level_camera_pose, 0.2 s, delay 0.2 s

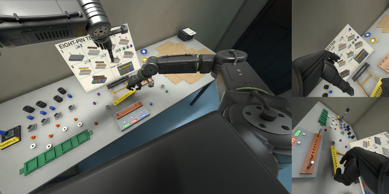R -67 528 363, 0 100 0, -100 0 -3, 6, tips 14 26 91, 15 53 92, 6 36 62, -8 34 55, -18 33 50. L -165 313 419, 0 100 0, 40 0 -91, 81, tips 13 10 103, 18 -89 104, 3 -90 105, -11 -90 102, -24 -88 86. Base. Camera 1434, 0 86 51, 100 0 0
R483632341500600500400500497006t500500500i500500500m500500500r500500500l500500500 L459578355500600500540500409081t500500500i500500500m500500500r500500500l500500500 B500500500

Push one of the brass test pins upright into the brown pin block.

R484629332500600500400500497006t500499500m500500499
